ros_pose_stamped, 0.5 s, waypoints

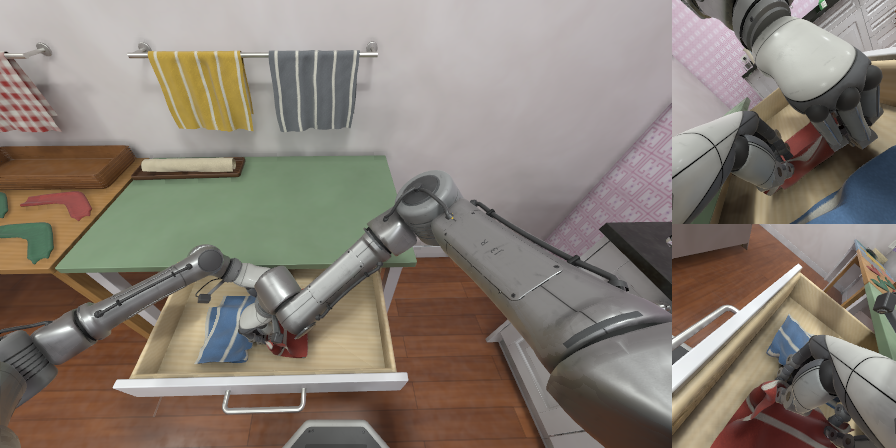R 389 181 733, 0 -23 -97, 0 97 -23, 0, tips 18 45 133, 26 61 136, 6 60 135, -11 55 132. L 497 183 732, 0 -22 -98, 1 98 -22, 0, tips 18 -47 132, 25 -62 135, 6 -63 135, -12 -58 132. Base. Head 0 46. Camera 136 2 1428, 70 0 -72, 0 -100 0
right_pose: {position: {x: 0.3889, y: 0.1812, z: 0.7327}, orientation: {x: 0.001, y: -0.993, z: 0.115, w: 0.001}}
right_gripper: {position: 0.0000}
right_thumb: {thumb_x: 0.0177, thumb_y: 0.0451, thumb_z: 0.1330}
right_index: {index_x: 0.0256, index_y: 0.0607, index_z: 0.1355}
right_middle: {middle_x: 0.0064, middle_y: 0.0596, middle_z: 0.1348}
right_ring: {ring_x: -0.0114, ring_y: 0.0552, ring_z: 0.1317}
left_pose: {position: {x: 0.4971, y: 0.1828, z: 0.7317}, orientation: {x: 0.003, y: 0.994, z: -0.110, w: 0.000}}
left_gripper: {position: 0.0000}
left_thumb: {thumb_x: 0.0181, thumb_y: -0.0468, thumb_z: 0.1324}
left_index: {index_x: 0.0250, index_y: -0.0622, index_z: 0.1351}
left_middle: {middle_x: 0.0064, middle_y: -0.0633, middle_z: 0.1348}
left_ring: {ring_x: -0.0115, ring_y: -0.0580, ring_z: 0.1316}
base: {forward: 0.0000, left: 0.0000, turn_left: 0.000}
head: {pan: 0.000, tilt: 0.799}

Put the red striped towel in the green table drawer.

right_pose: {position: {x: 0.3889, y: 0.2051, z: 0.7167}, orientation: {x: 0.001, y: -0.994, z: 0.113, w: -0.001}}
right_thumb: {thumb_x: 0.0187, thumb_y: 0.0610, thumb_z: 0.1269}
right_index: {index_x: 0.0229, index_y: 0.0491, index_z: 0.1314}
right_middle: {middle_x: 0.0064, middle_y: 0.0537, middle_z: 0.1329}
right_ring: {ring_x: -0.0114, ring_y: 0.0542, ring_z: 0.1317}
left_pose: {position: {x: 0.4973, y: 0.2065, z: 0.7153}, orientation: {x: 0.003, y: 0.994, z: -0.110, w: -0.001}}
left_thumb: {thumb_x: 0.0191, thumb_y: -0.0605, thumb_z: 0.1272}
left_index: {index_x: 0.0232, index_y: -0.0512, index_z: 0.1310}
left_middle: {middle_x: 0.0060, middle_y: -0.0584, middle_z: 0.1324}
left_ring: {ring_x: -0.0115, ring_y: -0.0578, ring_z: 0.1315}
base: {forward: 0.0000, left: -0.0001, turn_left: 0.000}
